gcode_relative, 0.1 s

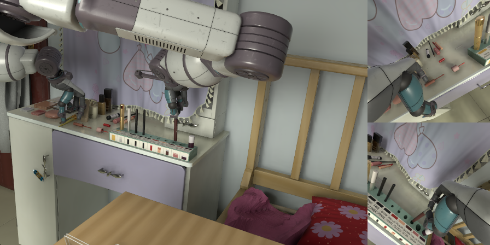R 648 -243 138, 14 -8 -99, 97 21 12, 0, tips 25 44 133, 27 72 136, 9 56 78. L 562 197 47, -12 -1 -99, -99 -9 12, 44, tips 21 -14 150, 21 -102 151, 8 -54 93. Base. Camera -440 -879 551, 82 46 -33, 51 -86 8

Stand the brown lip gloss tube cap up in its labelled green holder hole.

T1 G91 G1 X-0.7 Y0.1 Z-0.3 A0.5 B0.7 C0.0 S0.2
T2 G91 G1 X0.0 Y0.0 Z0.0 A0.0 B0.0 C0.0 S44.2
